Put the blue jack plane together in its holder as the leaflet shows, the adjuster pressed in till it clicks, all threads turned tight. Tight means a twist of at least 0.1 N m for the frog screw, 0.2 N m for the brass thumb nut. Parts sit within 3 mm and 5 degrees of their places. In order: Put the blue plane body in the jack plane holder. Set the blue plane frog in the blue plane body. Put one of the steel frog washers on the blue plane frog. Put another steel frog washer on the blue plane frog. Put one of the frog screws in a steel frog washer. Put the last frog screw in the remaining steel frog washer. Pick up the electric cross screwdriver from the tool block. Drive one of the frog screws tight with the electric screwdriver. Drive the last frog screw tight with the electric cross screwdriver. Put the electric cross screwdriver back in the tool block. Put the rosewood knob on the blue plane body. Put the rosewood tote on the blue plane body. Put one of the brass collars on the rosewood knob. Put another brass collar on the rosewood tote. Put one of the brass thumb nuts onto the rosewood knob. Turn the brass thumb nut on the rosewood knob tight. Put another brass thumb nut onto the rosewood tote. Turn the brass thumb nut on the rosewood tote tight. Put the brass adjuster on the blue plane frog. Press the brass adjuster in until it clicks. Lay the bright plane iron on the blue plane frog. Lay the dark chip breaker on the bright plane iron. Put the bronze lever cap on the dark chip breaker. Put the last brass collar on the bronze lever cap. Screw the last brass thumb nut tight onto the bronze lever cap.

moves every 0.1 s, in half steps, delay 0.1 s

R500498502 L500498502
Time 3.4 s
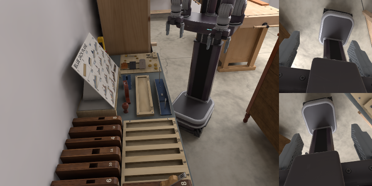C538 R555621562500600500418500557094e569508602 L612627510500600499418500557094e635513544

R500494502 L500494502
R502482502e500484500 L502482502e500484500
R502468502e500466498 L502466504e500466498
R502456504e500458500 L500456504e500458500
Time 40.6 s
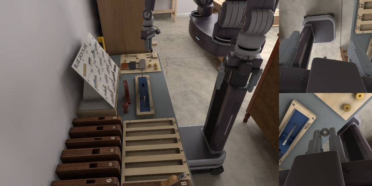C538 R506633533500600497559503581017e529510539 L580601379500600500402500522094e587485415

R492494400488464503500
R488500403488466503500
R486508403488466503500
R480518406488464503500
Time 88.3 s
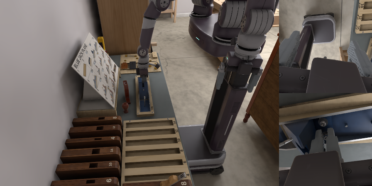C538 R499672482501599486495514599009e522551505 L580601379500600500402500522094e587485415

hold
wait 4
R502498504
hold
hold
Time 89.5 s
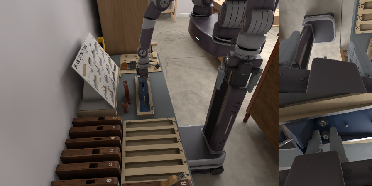C538 R499672482501599486495514599014e522551505 L580601379500600500402500522094e587485415

hold
hold
R503478506
R503456508
R501442510
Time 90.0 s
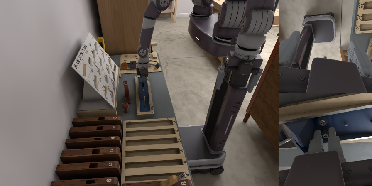C538 R499671482501599486495514599014e523549505 L580601379500600500402500522094e587485415

R501436512
R498426518502502500500
R493416525506502499500
R482412538510504499500
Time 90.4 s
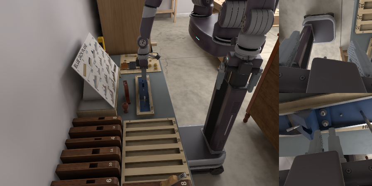C538 R498654486500599487496513599014e525531508 L580601379500600500402500522094e587485414

R469414549512506499500
R462422562514506499500
R459428571514506499500
R455432575510506499500
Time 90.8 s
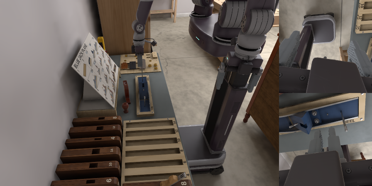C538 R492638495500600494499506600014e525521514 L580601379500600500402500522094e587485414

R454434577508508499500
R455436575506508499500
R457434571502506500500
R461436566502504500500
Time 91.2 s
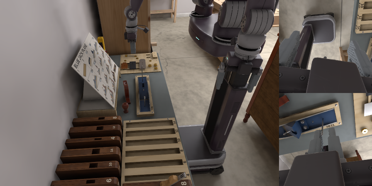C538 R482623511500600499505501600014e526513524 L580601379500600500402500522094e587485414

R466438558502504500500
R476452543
R485466530
R492480517
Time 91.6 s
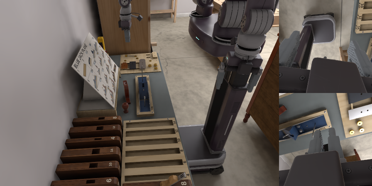C538 R474610523500600499508501600014e526508531 L580601380500600500402500522094e587485414

hold
hold
hold
B502497502
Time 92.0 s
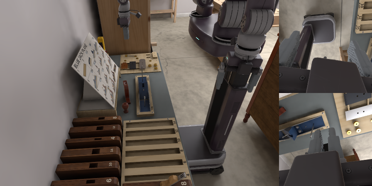C538 R473608525500600500508500600014e527507532 L580601379500600500402500522094e587485414

B509489508
B518479516
B526469523
B533461528
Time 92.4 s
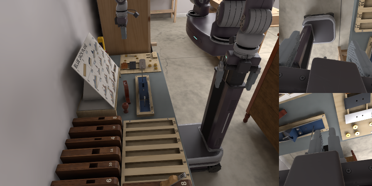C538 R467607525499600500504500600014e521507535 L579602384499600501402499519094e585485419

B537457531
B537457532
B536459531
B531464527
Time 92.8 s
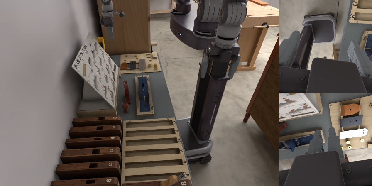C538 R445608531500600500494500600014e500507544 L570601401500600500400500509094e575485434

B525471522
B516481515
B507491507
hold
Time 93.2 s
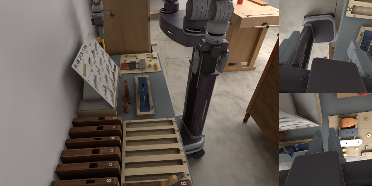C538 R432608532500600500489500599014e485507549 L565601410500600500400500503094e567485445

hold
hold
hold
hold
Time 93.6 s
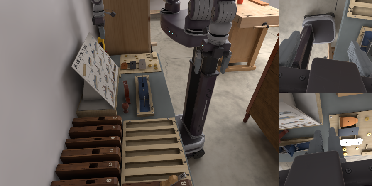C538 R434608531500600500489500599014e485507549 L567602408499600500400499503094e567485445

hold
hold
hold
hold
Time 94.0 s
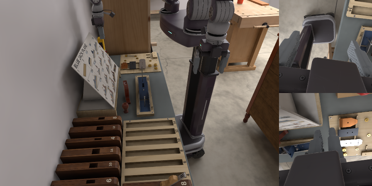C538 R433608531500600500489500599014e485507549 L566601409500600500400500503094e566485445

R496502521500500500540
R484508544500502500540
R479514567500506500540
R475514585500508500515
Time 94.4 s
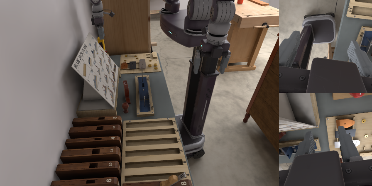C538 R430610540500600500491500600056e483509553 L566601409500600500400500503094e566485444

R478512595500510500500
R480510601500512502500
R481512605500512502500
R478516601500510500500
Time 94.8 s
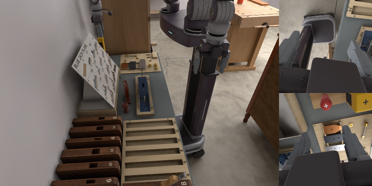C538 R425613561500600499499501600062e479512565 L566601409500600500400500503094e567485445

R471522591502510500500
R465524574502508502500
R472522555
R480516538502502502500
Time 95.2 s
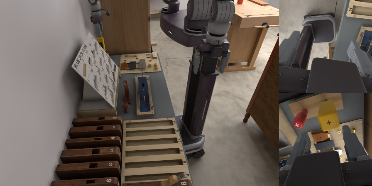C538 R418618578501600499505501600062e474520574 L566601409500600500400500503094e566485444

R490506519
hold
hold
hold
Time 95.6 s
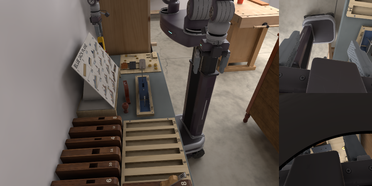C538 R416619581500600500505500600062e473522576 L566601409500600500400500503094e567485445

hold
hold
R502498500
R502498500
R502498500
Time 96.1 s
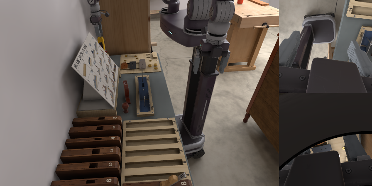C538 R416619580500600500505500600062e473522575 L566601409500600500400500503094e566485444

hold
hold
R502508496500494500500
R503520490500488500500
R503528490500486500500
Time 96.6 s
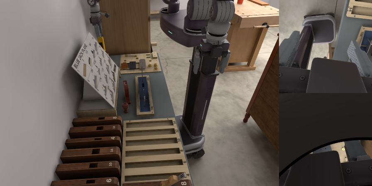C538 R416621579500600500502500600062e473522575 L566601409500600500400500503094e566485444

R503534492498488500500
R504550496
R502562500
R502562500
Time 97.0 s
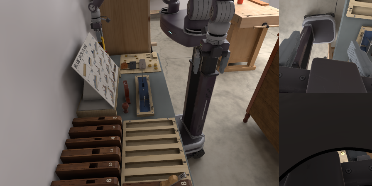C538 R417633578501600499495501600062e470531574 L566601409500600500400500503094e566485445

R502554500
R502540502
R502528502
R502514500
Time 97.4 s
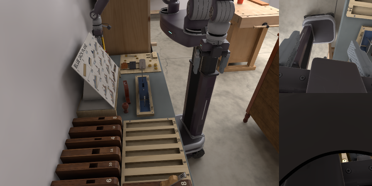C538 R417643578501600499495501600062e468538575 L566601409500600500400500503094e567485445

R502502500
hold
hold
R502498502500500500460
R502498502500500500460
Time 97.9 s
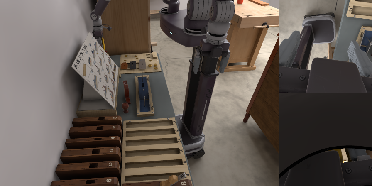C538 R417643578500600499495501600060e468539575 L566601409500600500400500503094e566485445

R502498502500500500460
R502498500500500500490
R502498500500500500490
R502498500500500500490
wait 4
R502478500
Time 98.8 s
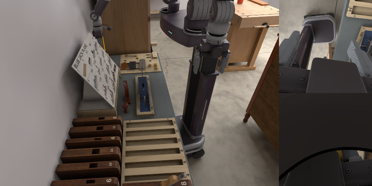C538 R416643578500600500495500600046e468539575 L566601409500600500400500503094e566485445

R502456502
R502440500
R502436500
R502436500
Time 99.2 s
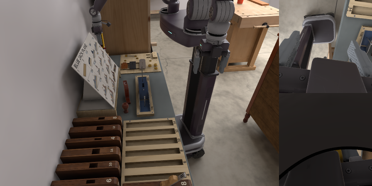C538 R417633578500600500495500600046e470530574 L566601409500600500400500503094e567485445

R504442502
R514454499
R528462495
R549462485
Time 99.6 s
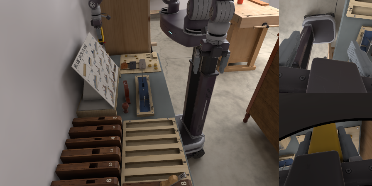C538 R419623577500600500495500600046e474521574 L566601409500600500400500503094e566485445

R568458477
R581458465
R586460457
R587466449
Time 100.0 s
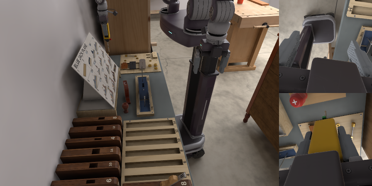C538 R436614570499600500495500600046e484506569 L566601409500600500400500503094e566485445

R583472443500500498500
R578476436
R575482430
R573488424
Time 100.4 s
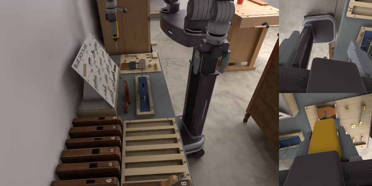C538 R451610558499600500495500600046e493499564 L566601409500600500400500503094e566485445

R566492423
R562496419
R558500416
R553504414
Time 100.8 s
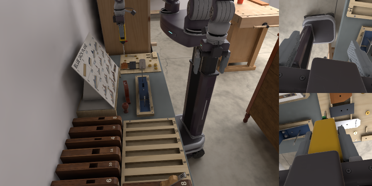C538 R467609538499600501495499600046e503494552 L566601409500600500400500503094e566485445

R551508412
R545512411
R543516409
R541518409
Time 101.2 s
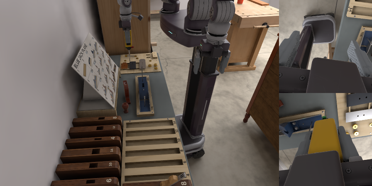C538 R476612520500600501495499600046e506495543 L566601409500600500400500503094e566485445

R541520409
R539522410498500498500
R537524410
R535528414
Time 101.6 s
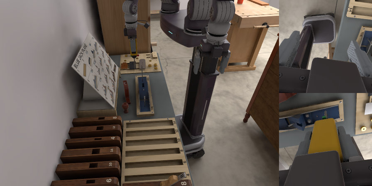C538 R485617500500600501495499600046e509500530 L566601409500600500400500503094e566485445

R534530420
R529528435
R521526454
R511528473
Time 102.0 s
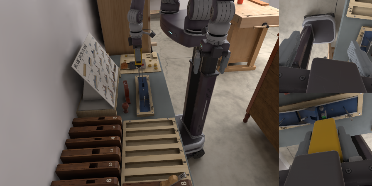C538 R492624483501600501495499600046e511508518 L566601409500600500400500503094e566485445

R505532489
R502536498
R500532502500500500500
R500518502
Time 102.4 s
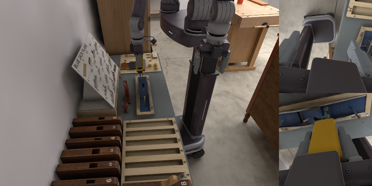C538 R493633481501600500495500600046e510516512 L566601409500600500400500503094e566485445

hold
R502498504
hold
hold
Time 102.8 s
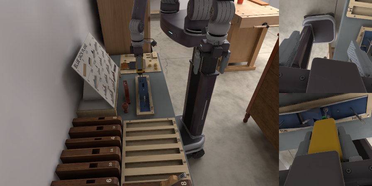C538 R493634481501600500495500600046e510516512 L566601409500600500400500503094e566485445

hold
hold
R500496504
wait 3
R502502504
R504506504
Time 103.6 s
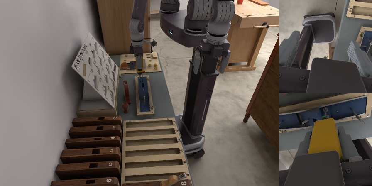C538 R493634481501600500495500600046e510516512 L566601409500600500400500503094e566485445

R504504504
hold
hold
hold
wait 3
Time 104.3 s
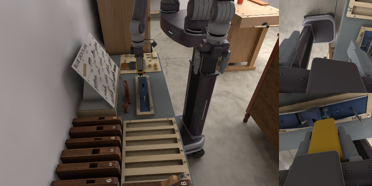C538 R494635481501600500495500600046e510517512 L566601409500600500400500503094e566485445

hold
hold
hold
R500494502
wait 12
R502498504
R502500504
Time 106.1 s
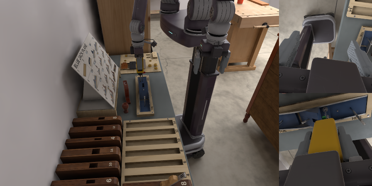C538 R494635481501600500495500600046e510517512 L566601409500600500400500503094e566485445

hold
R500500502
hold
R500498502
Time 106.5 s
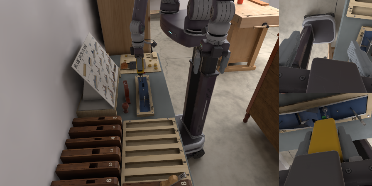C538 R494636481501600500495500600046e510517512 L566601409500600500400500503094e566485445

R500500502
hold
R502498502
R502500502
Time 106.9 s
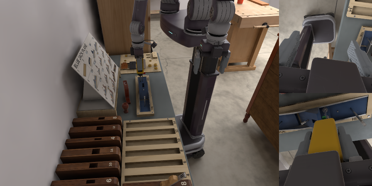C538 R493636481501600500495500600046e510518512 L566601409500600500400500503094e566485445

hold
R500500502
hold
R500500504
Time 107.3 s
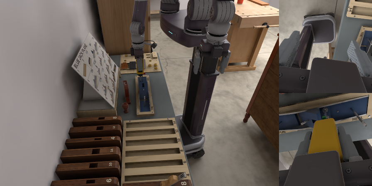C538 R494637481501600500495500600046e510518511 L566601409500600500400500503094e566485445

hold
R500500502
hold
hold
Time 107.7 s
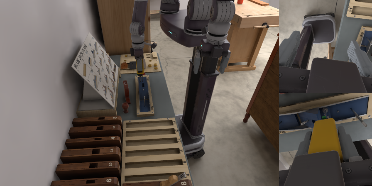C538 R493637481501600500495500600046e509519511 L566601409500600500400500503094e566485445

hold
R500496502
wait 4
R500498502
hold
R500500502
hold
hold
hold
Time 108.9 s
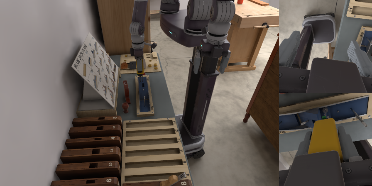C538 R493637481501600500495500600046e509519511 L566601409500600500400500503094e566485445

hold
R500498502
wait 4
R500500502
hold
hold
R500498504
hold
R500498502
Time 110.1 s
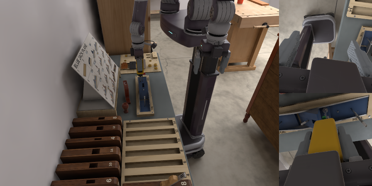C538 R493637481501600500495500600046e509519511 L566601409500600500400500503094e566485445

hold
hold
R502496502
hold
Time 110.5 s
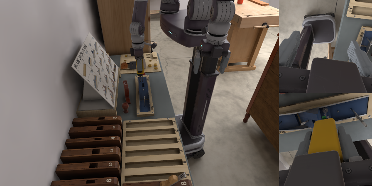C538 R494637481501600500495500600046e509519511 L566601409500600500400500503094e566485445

R500492502
hold
R500492504
hold
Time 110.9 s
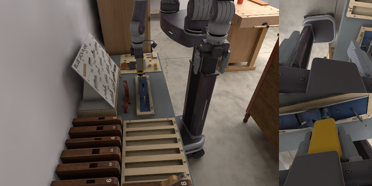C538 R493636481501600500495500600046e510518511 L566601409500600500400500503094e566485445

hold
R502496502
hold
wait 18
R498496502500500498500
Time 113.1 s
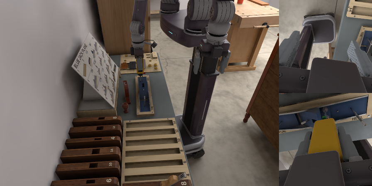C538 R494636481501600500495500600046e510518512 L566601409500600500400500503094e566485445

hold
R500498502
hold
hold
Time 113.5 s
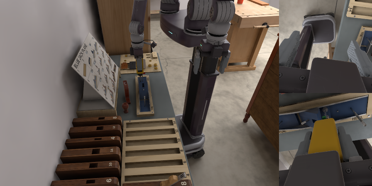C538 R493636481502600500495500600046e509518512 L566601409500600500400500503094e566485445

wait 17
R500498502
R500500502
hold
R502500504
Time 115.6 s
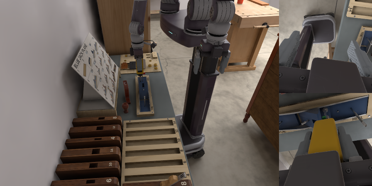C538 R493637481502600500495500600046e509518511 L566601409500600500400500503094e566485445

hold
R502500502
hold
R502500504498500500500
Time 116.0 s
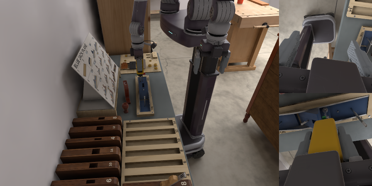C538 R493637481502600501495500600046e509519511 L566601409500600500400500503094e566485445

hold
R500500504
hold
R500496502
